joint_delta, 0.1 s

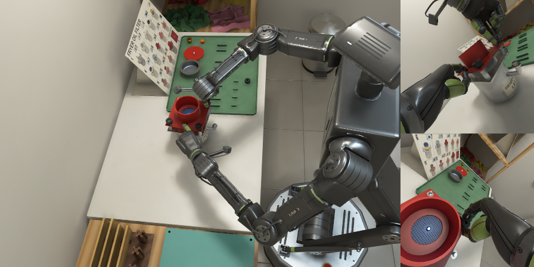R joints 84 14 -97 71 62 -107 134, 560 -144 925, -1 0 -100, 21 -98 0, 20, tips 13 29 124, 24 64 125, 6 64 124, -10 40 62, -21 40 56. L joints 32 23 -41 85 59 -26 -23, 592 30 875, 41 -40 -82, -59 56 -58, 0, tips 33 -78 95, 29 -110 121, 5 -40 64, -10 -38 58, -22 -37 55. Torso joints 446. Base. Camera 199 757 2087, 24 -52 -82, -95 -29 -9

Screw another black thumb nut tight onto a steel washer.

R507529489559472537440504t501497500i500503500m500503500r500500502l500500501 L500500499498494494503500t500500500i499507502m500500500r500500500l500500500 B500500500
